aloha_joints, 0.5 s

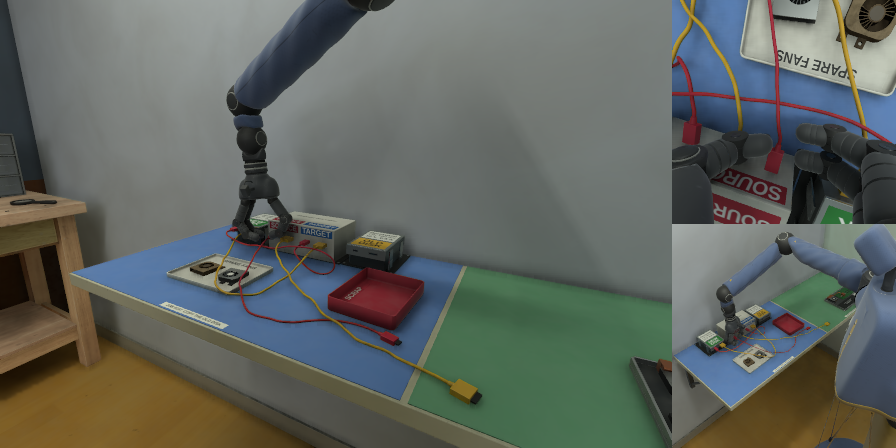R joints 95 35 -120 90 -70 3 71, 796 -300 50, -6 -11 -99, 28 95 -12, 23, tips 0 -23 158, 15 21 160, -15 22 160. Torso joints 823. Base. Camera -88 -477 332, 97 -2 -26, -1 -100 2
[1.661, 0.617, -2.095, 1.574, -1.224, 0.049, 1.239, 0.15, 0.000, -0.023, 0.158, 0.015, 0.021, 0.160, -0.015, 0.022, 0.160, 0.823, 0.000, 0.000, 0.000]

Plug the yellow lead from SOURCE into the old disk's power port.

[1.706, 0.736, -2.075, 1.739, -1.259, 0.035, 1.497, 0.21, 0.000, -0.027, 0.158, 0.015, 0.026, 0.160, -0.015, 0.026, 0.160, 0.821, 0.000, 0.000, -0.001]
